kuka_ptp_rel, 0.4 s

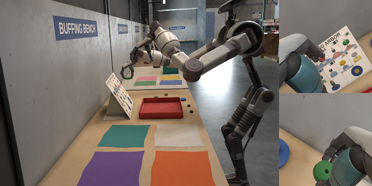R joints 75 25 -25 66 31 -73 10, 967 -323 162, 2 0 -100, 100 0 2, 47, tips 21 23 153, 30 90 154, 6 91 154. L joints 85 32 -39 106 42 -104 42, 776 151 376, 0 0 -100, -100 0 0, 119, tips 22 14 152, 30 -130 154, 6 -130 154. Torso joints 489. Base. Camera 614 2005 586, 10 -96 -24, -99 -9 -5

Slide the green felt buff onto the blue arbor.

R: PTP_REL {A1 3.41, A2 -2.89, A3 -0.95, A4 0.97, A5 -2.15, A6 -3.29, A7 2.89}
R: GRIP(32.4)
